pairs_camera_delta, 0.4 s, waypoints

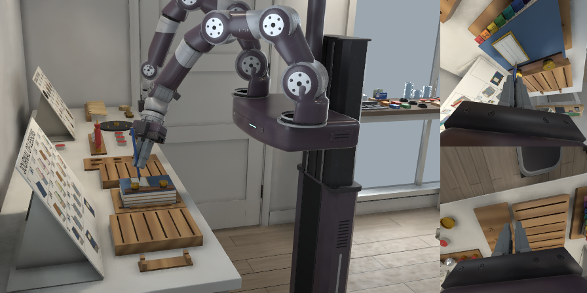R -240 -49 1669, -3 96 28, 28 28 -92, 12. L -233 49 1361, -25 94 -22, 90 14 -42, 7. Base. Camera 1426, 3 -96 -28

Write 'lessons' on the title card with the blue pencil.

R: position x=+0 y=+0 z=+0 | L: position x=-1 y=+4 z=-2 rotation rx=+0.0 ry=-0.1 rz=+0.2 grip=-7 | base forward=+0 left=+0 turn_left=+0.0
